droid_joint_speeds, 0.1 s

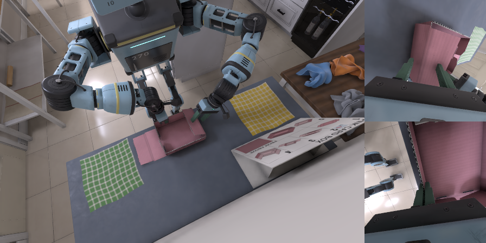R joints 133 24 -118 113 90 -57 -4, 447 -58 42, 7 14 -99, 100 0 7, 2. L joints 123 40 -107 97 116 -48 45, 531 90 80, 0 -57 -82, 0 -82 57, 58. Torso joints 382. Base. Camera 870 -93 819, -44 13 -89, 39 92 -6

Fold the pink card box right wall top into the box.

[0.15, 0.04, 0.07, 0.07, 0.09, -0.08, 0.00, 1.00, 0.26, -0.07, -0.25, 0.06, 0.14, 0.17, 0.01, 0.47, -0.051, 0.000, 0.000, 0.00]
